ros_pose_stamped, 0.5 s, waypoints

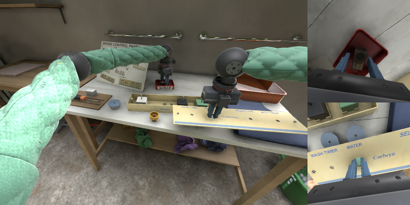R 534 -199 106, 0 0 -100, -2 -100 0, 13. L 951 -9 31, 0 0 -100, -87 -49 0, 52. Base. Camera 150 4 438, 81 6 -59, 8 -100 0
right_pose: {position: {x: 0.5341, y: -0.1993, z: 0.1058}, orientation: {x: 1.000, y: -0.010, z: -0.001, w: 0.002}}
right_gripper: {position: 0.0128}
left_pose: {position: {x: 0.9514, y: -0.0088, z: 0.0314}, orientation: {x: 0.865, y: -0.503, z: 0.002, w: 0.001}}
left_gripper: {position: 0.0520}
base: {forward: 0.0000, left: 0.0000, turn_left: 0.000}

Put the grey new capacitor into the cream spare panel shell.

right_pose: {position: {x: 0.5340, y: -0.1994, z: 0.1067}, orientation: {x: 1.000, y: -0.010, z: -0.001, w: 0.005}}
right_gripper: {position: 0.0300}
left_pose: {position: {x: 0.9479, y: -0.0070, z: 0.0767}, orientation: {x: 0.861, y: -0.508, z: 0.000, w: -0.001}}
base: {forward: 0.0000, left: 0.0001, turn_left: 0.000}
